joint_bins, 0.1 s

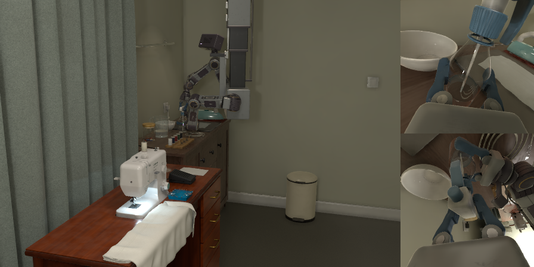R joints 161 -10 -9 119 -39 -24 -41, 390 -131 177, 24 37 -90, -85 52 -1, 20. L joints 97 -11 24 95 -59 44 96, 392 -141 72, 53 -85 -7, -85 -53 -2, 62. Torso joints 563. Base. Camera 287 3312 776, -1 -97 -22, -100 1 0

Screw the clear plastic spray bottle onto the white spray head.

131 124 131 132 133 133 143 0 128 128 128 128 128 128 128 186 128 128 128 128
